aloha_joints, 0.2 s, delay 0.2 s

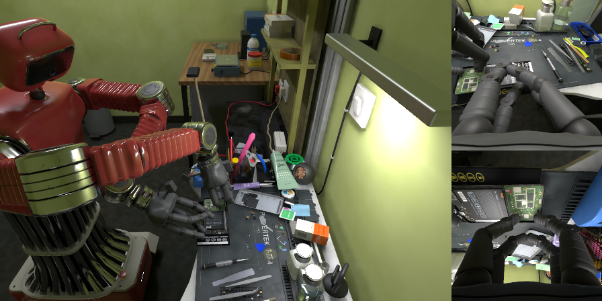R joints 135 29 -119 97 -83 64 150, 649 -131 34, 28 1 -96, -8 100 -1, 20, tips 19 -17 147, 18 19 146, -18 6 143, -18 -6 143. L joints 115 -18 -104 87 -142 85 18, 586 -247 50, 86 -15 -49, -14 -99 4, 0, tips 18 -26 137, 18 -33 156, -18 -9 155, -18 9 156. Torso joints 172. Camera 652 -708 618, 0 82 -57, 100 0 0
[2.016, -0.321, -1.808, 1.510, -2.484, 1.487, 0.311, 0.00, 0.018, -0.026, 0.137, 0.018, -0.033, 0.156, -0.018, -0.009, 0.155, -0.018, 0.009, 0.156, 2.353, 0.504, -2.081, 1.695, -1.443, 1.124, 2.614, 0.16, 0.019, -0.017, 0.147, 0.018, 0.019, 0.146, -0.018, 0.006, 0.143, -0.018, -0.006, 0.143, 0.172]

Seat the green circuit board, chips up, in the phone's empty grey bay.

[2.014, -0.321, -1.808, 1.510, -2.483, 1.484, 0.312, 0.00, 0.018, -0.032, 0.131, 0.018, -0.021, 0.156, -0.018, -0.010, 0.155, -0.018, 0.010, 0.155, 2.380, 0.506, -2.105, 1.735, -1.483, 1.089, 2.655, 0.04, 0.019, -0.008, 0.143, 0.018, 0.007, 0.142, -0.018, 0.004, 0.142, -0.018, -0.004, 0.142, 0.172]
